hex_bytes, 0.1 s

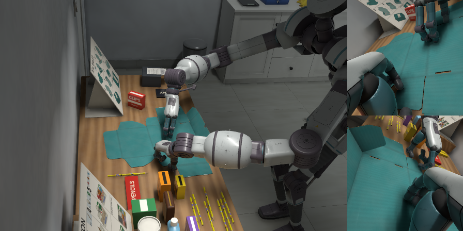R 63 1125 1546, -2 100 0, -19 0 -98, 86, tips 19 5 153, 29 112 154, 5 110 154. L 35 1146 1304, -4 99 11, 68 11 -73, 24, tips 24 -27 133, 25 -88 135, 8 -55 92. Base. Camera 1147, 4 56 83, 100 -7 0

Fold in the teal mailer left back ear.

8008008008008008004D58008008008008008008008008008137D5803800800800CCC8008008008008008008008008007FF804803
